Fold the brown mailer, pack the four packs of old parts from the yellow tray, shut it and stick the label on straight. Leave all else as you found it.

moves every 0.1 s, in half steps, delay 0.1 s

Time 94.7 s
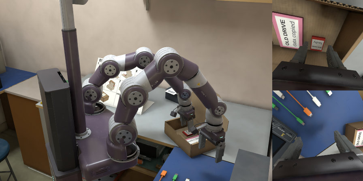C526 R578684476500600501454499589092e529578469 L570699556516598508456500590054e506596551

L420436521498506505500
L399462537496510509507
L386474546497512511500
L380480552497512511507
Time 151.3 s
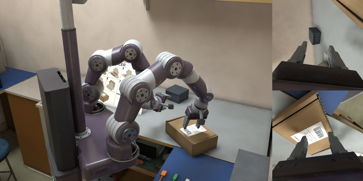C526 R569687533487595529401490488060e532587489 L545679590548540578465590476060e497590548

R477500478486542503500 L496492555
R453502480484554500509 L496496518
R441502480484560500500
R439504481487560500509
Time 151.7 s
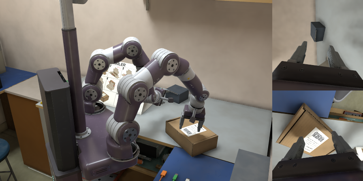C526 R563688528494598521404489524079e524582489 L545678600546539580466591475060e496590552

R442506482487560500500
R446508484485560501506
R455518488487558500500
R468532495489556497500
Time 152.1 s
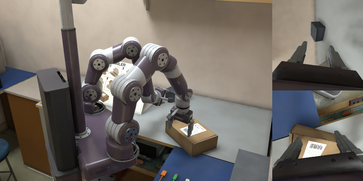C526 R552689525501599513421493561094e518579489 L545678600546539580466591475060e497590552

R489556506494552497500
R508574514495546496500
R517576514498528496500
R515564510501510497500
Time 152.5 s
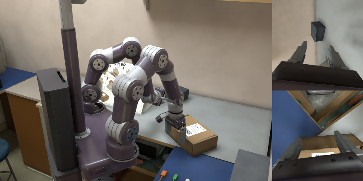C526 R549701526507600504450500586094e520585497 L545678600546539580466591475060e497590552

R507536505
R500512500
hold
hold
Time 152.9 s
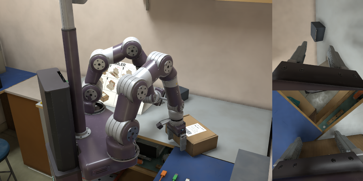C526 R551710527508600504453500588094e524591501 L545678600546539580466591475060e496590552

hold
hold
L499498498
R499498498
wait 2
R507498505500502500500
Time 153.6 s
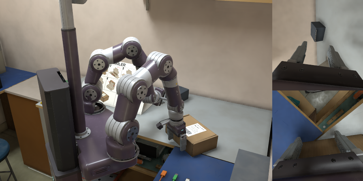C526 R552710527508600504453500588094e524591501 L545678600546539580466591475060e496590552

R516498509500504500500
R524500510500500500500
R530500509500494500500
R543498513500486500500
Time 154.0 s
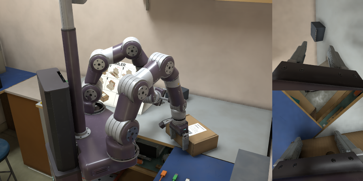C526 R556710529507600504454500589094e526592502 L545678600546539580466591475060e496590552

R555498518500482500500
R560498522499480498500
R560498526501480497500
R560498526501480497500 L497498499
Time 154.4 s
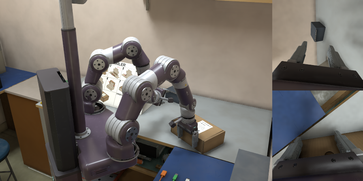C526 R569710534506600505441500581094e533598503 L545678600546539580466591475060e496590552

R558498527501480497500
R557498530502480499500
R557498533502480499500
R553498535501480497500
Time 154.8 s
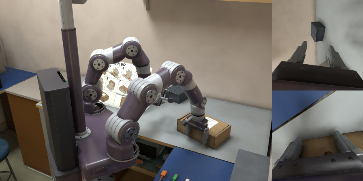C526 R580710540505600506430499572094e538603505 L545678600546539580466591475060e496590552

R552498537501482497500
R551498538501482497500
R547500536501482497500
R529500523502488499500
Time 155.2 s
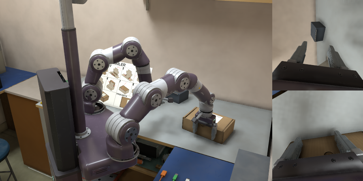C526 R593710549505600507420500560094e545615509 L545678600546539580466591475060e496590552

hold
hold
hold
hold
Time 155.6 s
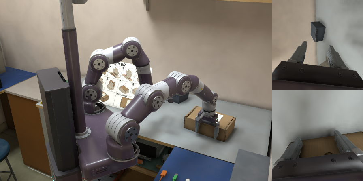C526 R594710550505600507419500558094e546616509 L545678600546539580466591475060e496590552

R486472471502502499500
R479444441504504498500
R492422431507510496500
R511412437511514494500
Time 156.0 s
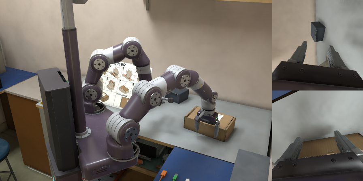C526 R592700540507599511421499561094e542603502 L545678600546539580466591475060e496590552

R523408442511516494500
R526414447509514495500
R516446466506510499500
R504480486
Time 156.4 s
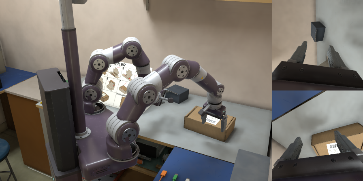C526 R597684530512598517427497568094e538591492 L545678600546539580466591475060e496590552

R499496498500500500500
hold
hold
hold
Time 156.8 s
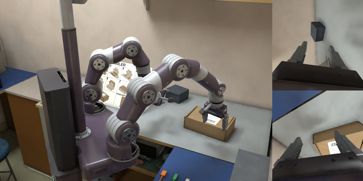C526 R597683530512598517427497568094e538591491 L545678600546539580466591475060e496590552

hold
hold
R497498499
hold
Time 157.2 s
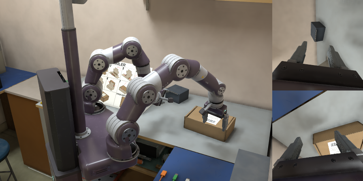C526 R597683530512598517427497568094e538591491 L545678600546539580466591475060e496590552

hold
hold
